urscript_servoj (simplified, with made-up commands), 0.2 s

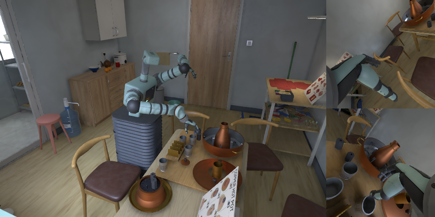R joints 94 83 -86 106 96 -49 39, 572 -270 921, 0 0 -100, 92 40 0, 38, tips 12 14 105, 18 65 105, 3 65 105. L joints 128 17 87 124 34 143 8, 350 446 1103, 0 1 -100, -100 9 0, 81, tips 13 10 103, 18 -89 104, 3 -90 105. Torso joints 181. Base. Camera 876 -1447 1658, -36 83 -42, 92 39 -1
right: servoj([1.6356, 1.4533, -1.5040, 1.8465, 1.6679, -0.8557, 0.6853])
right: rq_move(134)
right: set_thumb([0.012, 0.014, 0.105])
right: set_index([0.018, 0.065, 0.105])
right: set_middle([0.003, 0.065, 0.105])
left: servoj([2.2426, 0.2995, 1.5211, 2.1596, 0.5934, 2.5045, 0.1346])
left: rq_move(0)
left: set_thumb([0.013, 0.010, 0.103])
left: set_index([0.018, -0.089, 0.104])
left: set_middle([0.003, -0.090, 0.105])
set_torso([0.181])
set_base([0.000, 0.000, 0.0000])

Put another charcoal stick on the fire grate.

right: servoj([1.6520, 1.3138, -1.4785, 1.8139, 1.6699, -0.8762, 0.6718])
right: rq_move(135)
right: set_thumb([0.013, 0.014, 0.104])
left: servoj([2.2433, 0.3005, 1.5217, 2.1592, 0.5929, 2.5044, 0.1343])
set_base([0.000, 0.000, 0.0001])
